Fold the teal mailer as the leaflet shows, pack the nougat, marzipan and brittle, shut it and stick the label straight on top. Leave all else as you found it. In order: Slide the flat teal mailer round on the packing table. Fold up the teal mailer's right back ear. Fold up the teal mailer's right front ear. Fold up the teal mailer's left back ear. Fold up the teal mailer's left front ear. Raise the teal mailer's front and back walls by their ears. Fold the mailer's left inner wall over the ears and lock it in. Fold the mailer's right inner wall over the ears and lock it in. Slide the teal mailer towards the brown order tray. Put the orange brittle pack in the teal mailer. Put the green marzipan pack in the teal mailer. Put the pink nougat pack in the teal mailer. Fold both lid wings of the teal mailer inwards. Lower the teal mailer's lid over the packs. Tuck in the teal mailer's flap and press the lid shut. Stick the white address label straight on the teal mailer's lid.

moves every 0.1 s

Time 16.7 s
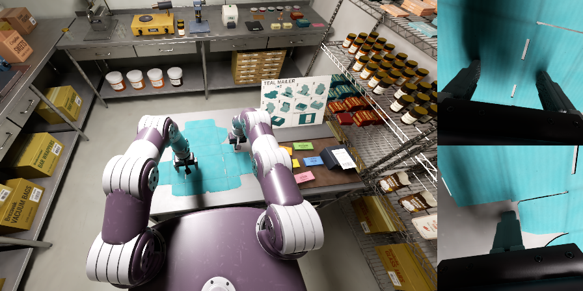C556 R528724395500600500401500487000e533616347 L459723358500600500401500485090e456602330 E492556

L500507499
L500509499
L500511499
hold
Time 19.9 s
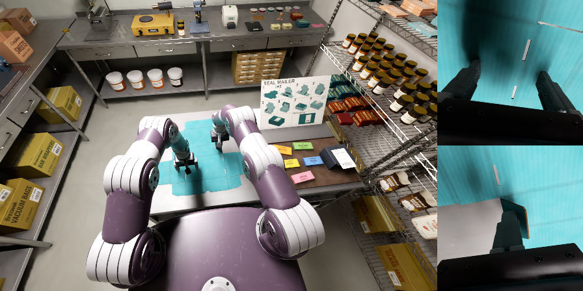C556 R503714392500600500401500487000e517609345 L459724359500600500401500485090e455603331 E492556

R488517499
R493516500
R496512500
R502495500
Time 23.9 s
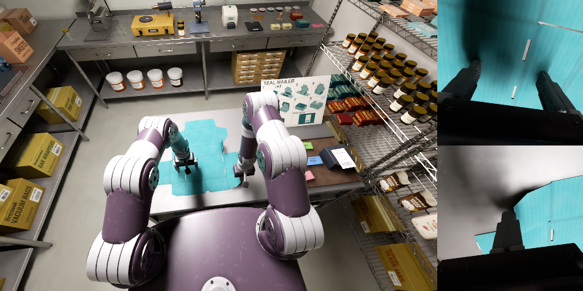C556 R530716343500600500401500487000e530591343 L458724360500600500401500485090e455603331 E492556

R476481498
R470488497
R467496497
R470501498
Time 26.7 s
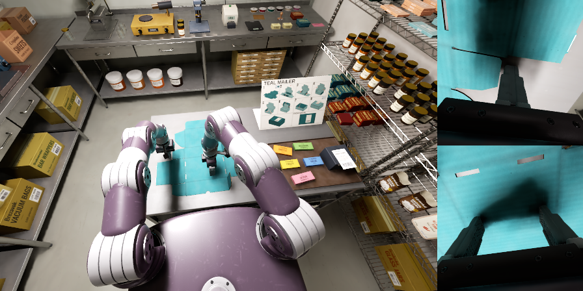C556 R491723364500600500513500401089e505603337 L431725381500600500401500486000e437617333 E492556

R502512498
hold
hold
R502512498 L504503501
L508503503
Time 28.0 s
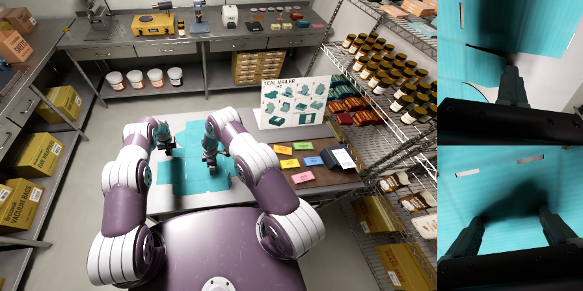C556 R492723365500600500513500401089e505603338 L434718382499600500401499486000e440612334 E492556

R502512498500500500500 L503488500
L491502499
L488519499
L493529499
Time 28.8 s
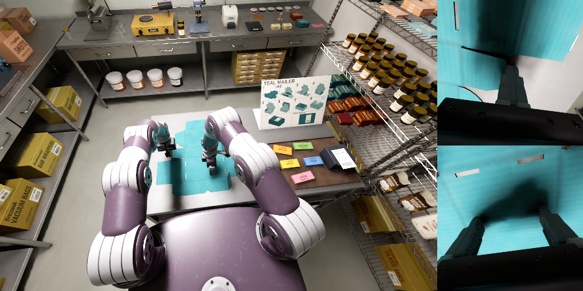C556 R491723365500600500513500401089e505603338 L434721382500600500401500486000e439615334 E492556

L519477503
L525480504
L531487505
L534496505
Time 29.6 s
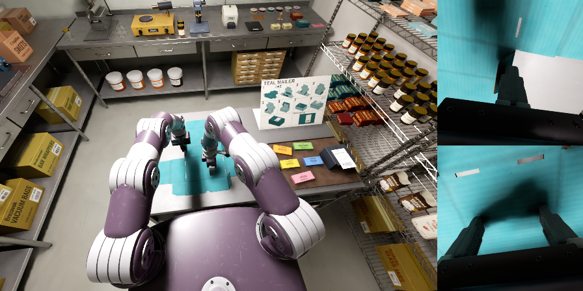C556 R491723365500600500513500401089e505603338 L455714385500600500401500486000e452610334 E492556

L516516502
L512516502
L508516502
L504512501
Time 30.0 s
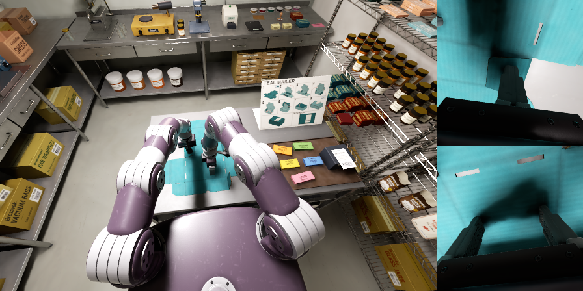C556 R491723365500600500513500401089e505603338 L460721385500600500401500486000e455618334 E492556

L498494499
L492478495
L480480481
L469490464
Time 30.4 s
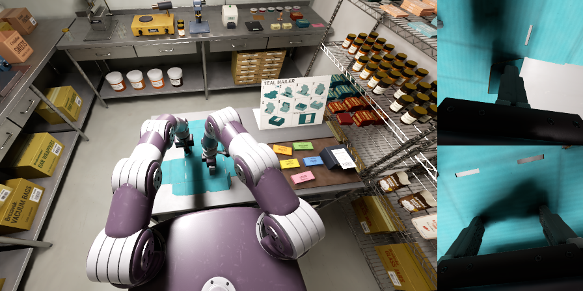C556 R491723365500600500513500401089e505603338 L456716381500600500401500486000e452608334 E492556

L469498453
L475502446
L482505443
L486506442
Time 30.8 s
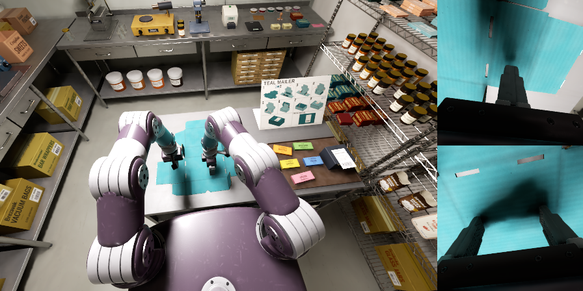C556 R491723365500600500513500401089e505603338 L444716359500600501401500486000e445596329 E492556

L487507441
L487508443
L490513453
Re500510500 L493517467e489512501
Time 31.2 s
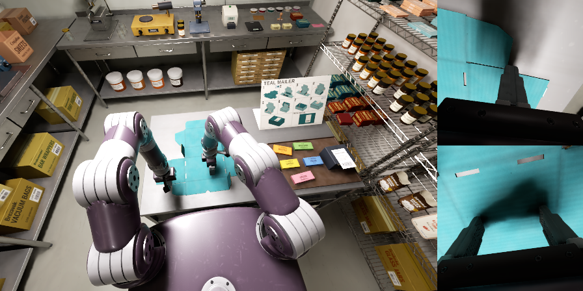C556 R491723365500600500513500401089e505603338 L438720335500600501401500486000e439593325 E492556

Re500510499 L497516483e493514506
L499513496e497512504
L500507501e500507502
L500504502500500500500e501504501
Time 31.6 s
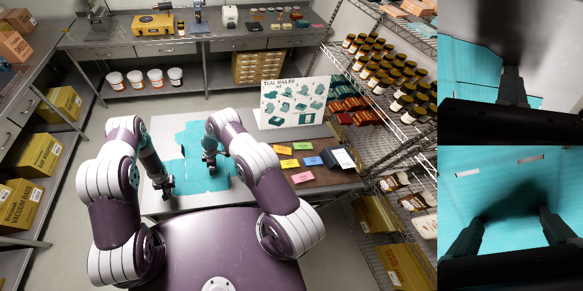C556 R491723365500600500513500401089e505604338 L437724330500600500401500486000e437598326 E492556

Le501504501
hold
hold
L503503502
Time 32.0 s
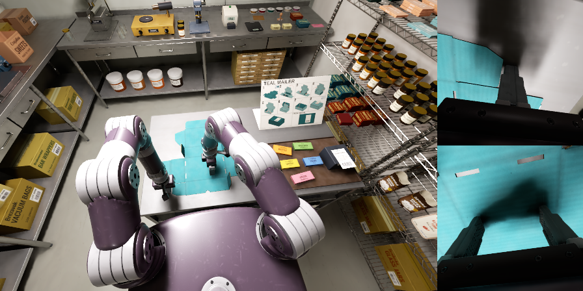C556 R491723365500600500513500401089e505604338 L437724330500600500401500486000e437598326 E492556

L506502502
L508502502
L508501502
L505499502
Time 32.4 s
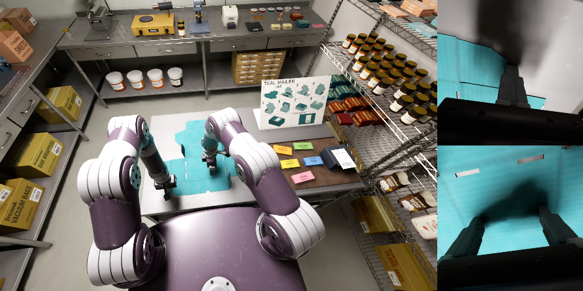C556 R491723365500600500513500401089e505604338 L439724330500600500401500485000e439597327 E492556

L505496502
L505489503
L506484503
L510479504
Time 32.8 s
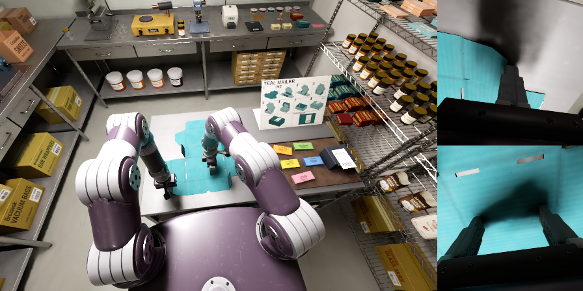C556 R492723365500600500513500401090e506604338 L440721330500600500401500486000e441593326 E492556

L510478504
L501488503
L489502501
L487518500
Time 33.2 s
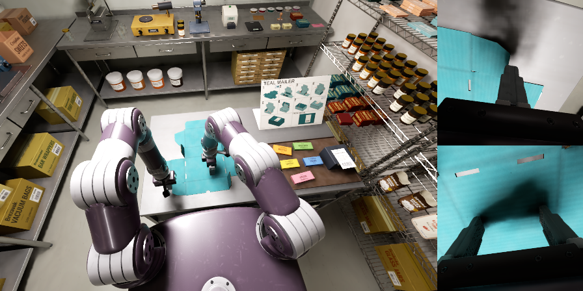C556 R491723365500600500513500401090e505604338 L439715330500600500401500486000e439589324 E492556

Re500510500 L493529500e491528512
L500520500
L506503501
L511487502
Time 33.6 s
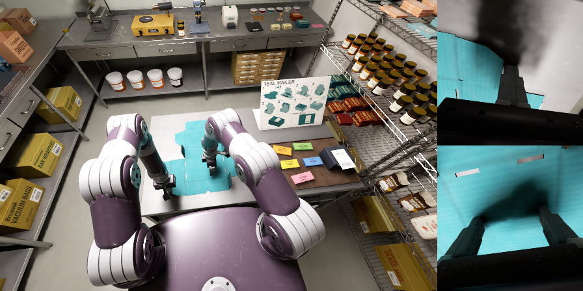C556 R491724365500600500513500401090e505605337 L438724330500600500401500486000e439597327 E492556

L513477503
L518476504500501500500
L524480505
L530488505
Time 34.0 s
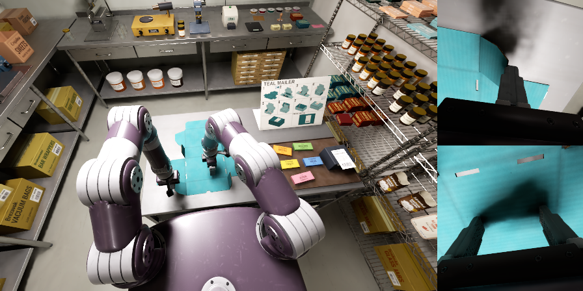C556 R492724365500600500513500401090e506605338 L446713331500600500401500487000e446587326 E492556

L533496506
L530500506
L526504505
L523509505
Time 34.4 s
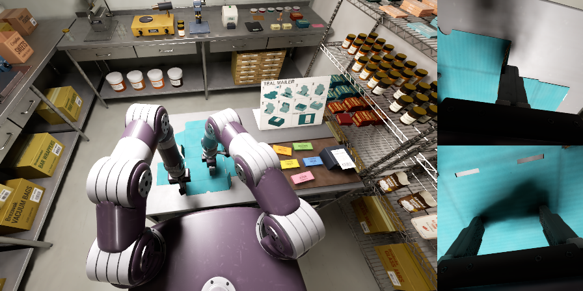C556 R491724365500600500513500401090e505605337 L458713332500600500401500486000e457587326 E492556

L520513505
L516515505
L512515504
L507514503
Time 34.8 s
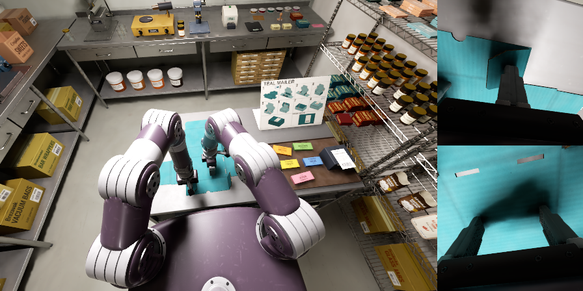C556 R491724365500600500513500401090e505605337 L465719333500600500401500486000e463593326 E492556

L504511502500502500500
L499497501500514500500
L494481500500528500514
L491474500500535500500
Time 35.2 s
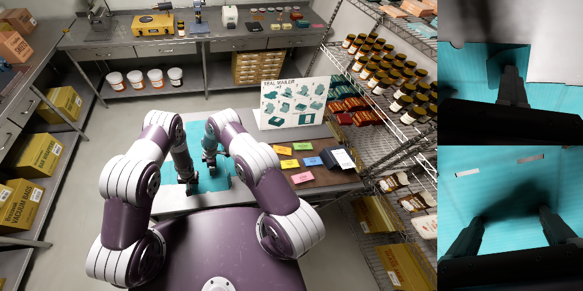C556 R491724365500600500513500401090e505605337 L465718333500600500400500508006e463592326 E492556

L490475499500538500540
L489477499500539500535
L489478498499539501536
L488480498499539501500
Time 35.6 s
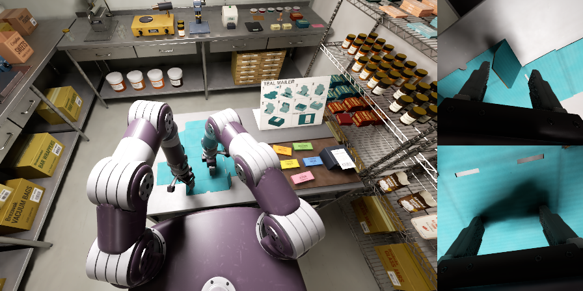C556 R491724365500600500513500401090e505605338 L461708332500600500422500562079e459581324 E492556

L488484499500539500500
L491492499500538500500
L494501499499536501500
L496514500499528501500
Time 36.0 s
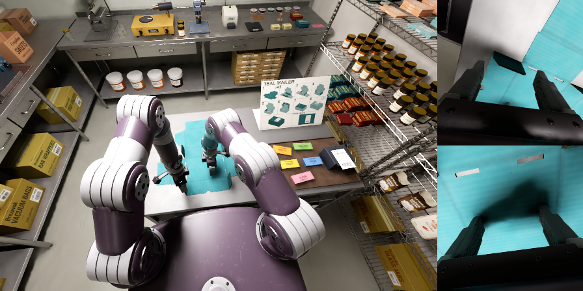C556 R491724365500600500513500401090e505605338 L457704331500600500470500595080e456578323 E492556

L498525500500518500500
L499525500500508500500
L499520500
L500511501
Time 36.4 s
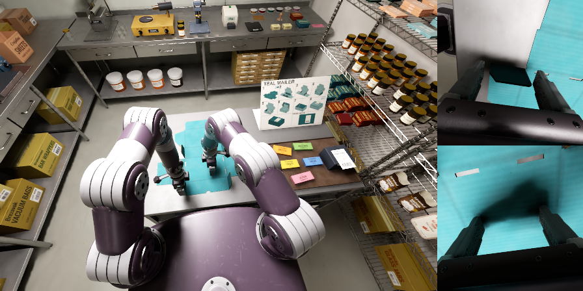C556 R491724365500600500513500401090e505605337 L456713331500600500487500599080e455588323 E492556

hold
L500500501
L500500501
hold
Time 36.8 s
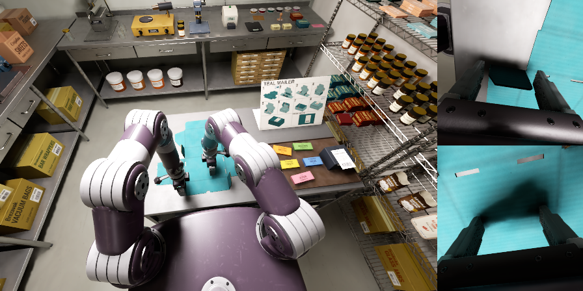C556 R491724365500600500513500401090e505605338 L456715331500600500486500599080e455589323 E492556

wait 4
L501500500
hold
hold
L502501504e500501501
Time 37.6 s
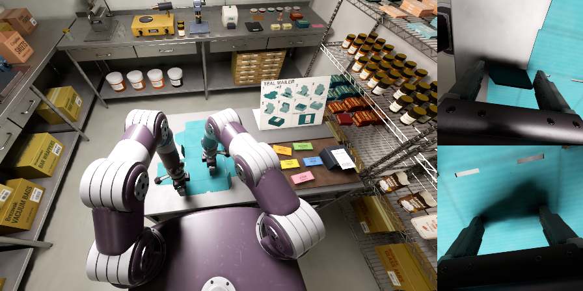C556 R491724365500600500513500401090e505605338 L457715331500600500486500599080e455589323 E492556

L502501507e501502503
Re500510499 L501498508e500498505
L500494508500499499500
L499490511
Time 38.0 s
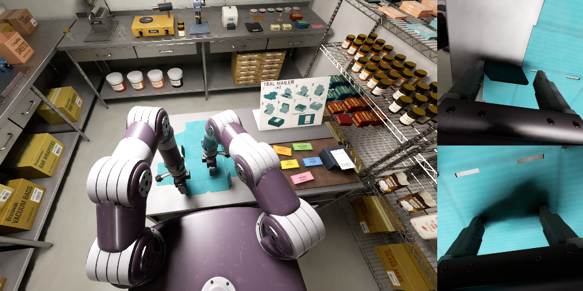C556 R491725365500600500513500401090e505606338 L457714334500600500485500599080e455589326 E492556

L498486516500500500500
L498485523e497487501
L498487530e496493499
L498491535e496498501
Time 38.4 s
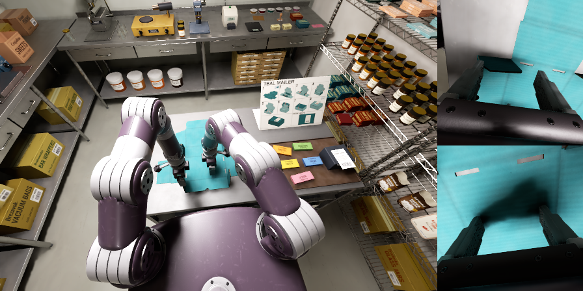C556 R491724366500600500512500401089e505605338 L456707343500600497485502599082e454583328 E492556

L497497538
L496504538
L496510534
L497515528
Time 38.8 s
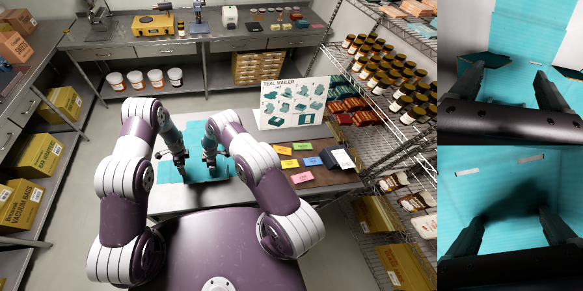C556 R491724366500600500512500401089e505605338 L455705356500600497486503599080e453584329 E492556

L498516518
L499508499
L499498484
L498489488
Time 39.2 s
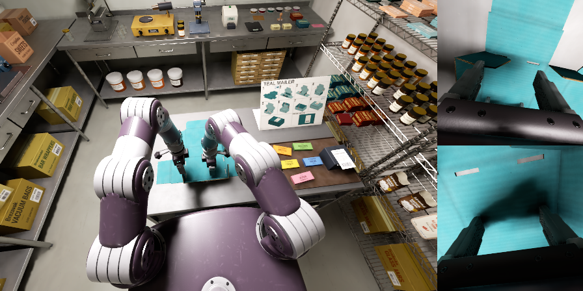C556 R491724365500600500512500401089e505605337 L455704355500600498485502599080e452584329 E492556

L496483505
L494488530
L492498549
L491504556
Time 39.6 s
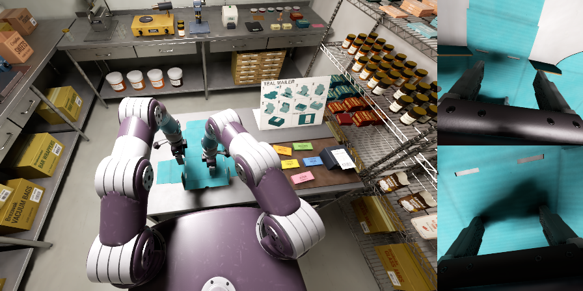C556 R491724365500600500512500401089e505605337 L452701370500600499485501599080e451585330 E492556

L492507554
L494520539
L496533522
L498532510
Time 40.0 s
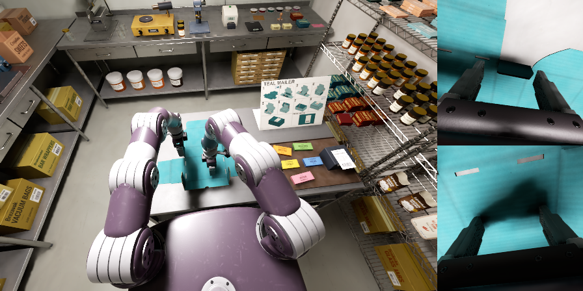C556 R491724365500600500512500401089e505605337 L450711384500600499485501599080e449604335 E492556

L500523503
L500513500
hold
hold
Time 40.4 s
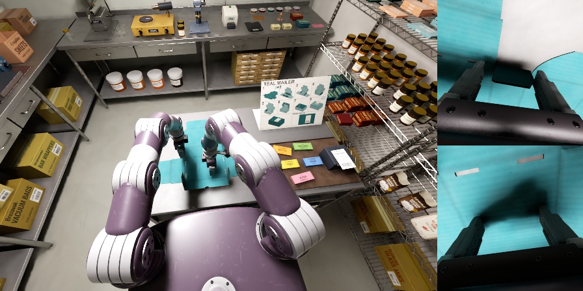C556 R491724365500600500512500401089e505605337 L450716385500600500485500599080e449610335 E492556

hold
L502501499500502500500
L503501498500503500500
L502500497
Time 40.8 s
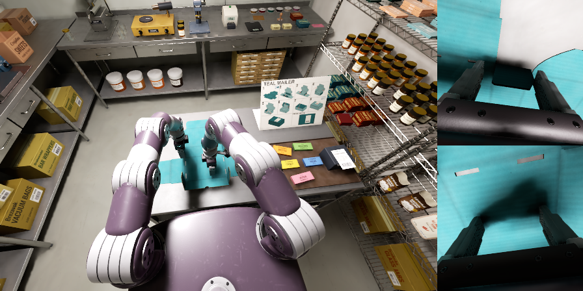C556 R491724365500600500512500401089e505605337 L451716385500600501488499599081e449610335 E492556

L501496494
L502490488
L503485483
L504486477
